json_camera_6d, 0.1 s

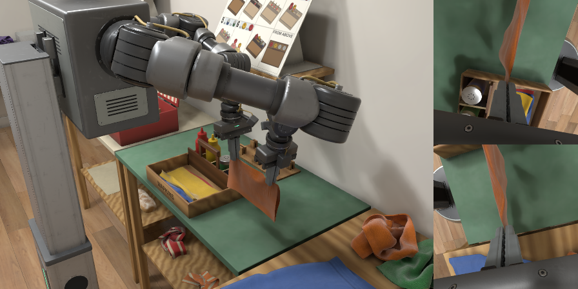R 153 101 1249, -8 81 58, 85 -25 46, 2. L 56 36 1386, 8 93 37, -84 26 -47, 2. Base. Camera 842, -3 -90 -44
{"right": {"position": [0.153, 0.101, 1.249], "rotation": [-0.522, -0.533, 0.666, 0.849, -0.252, 0.464], "gripper": 0.002}, "left": {"position": [0.056, 0.036, 1.386], "rotation": [0.530, 0.276, -0.801, -0.844, 0.260, -0.469], "gripper": 0.002}, "base": [0.000, 0.000, 0.000]}

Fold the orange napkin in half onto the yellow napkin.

{"right": {"position": [0.131, 0.087, 1.269], "rotation": [-0.523, -0.532, 0.665, 0.848, -0.249, 0.468], "gripper": 0.005}, "left": {"position": [0.035, 0.022, 1.405], "rotation": [0.531, 0.277, -0.801, -0.844, 0.256, -0.471], "gripper": 0.000}, "base": [0.000, 0.000, 0.000]}
